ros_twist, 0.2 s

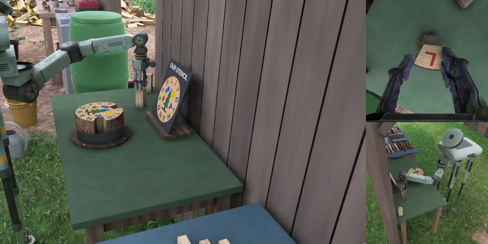R 808 87 124, 0 0 -100, -78 -62 0, 48. Base. Camera 232 -1570 775, 40 80 -44, 90 -43 4

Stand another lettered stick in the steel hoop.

twist: {linear: {x: -0.018, y: -0.020, z: 0.076}, angular: {x: 0.03, y: -0.03, z: -0.17}}
gripper: {position: 0.042}
cmd_vel: {linear: {x: 0.000, y: 0.000}, angular: {z: 0.00}}
